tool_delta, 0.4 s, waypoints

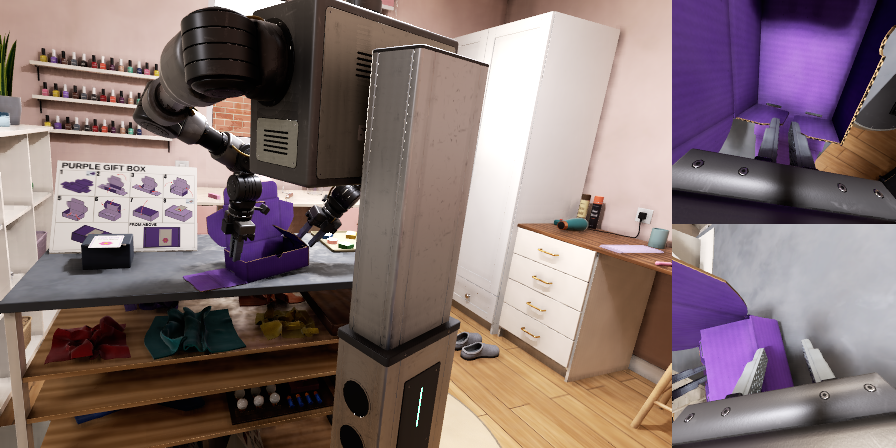R -68 357 1260, -57 81 14, 72 41 57, 49. L -258 374 1095, -13 98 16, 59 20 -78, 14. Base. Camera 1238, 2 23 97, 100 -9 0

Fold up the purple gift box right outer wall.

R504472523501515500499 L502502506499500500501 B500500500
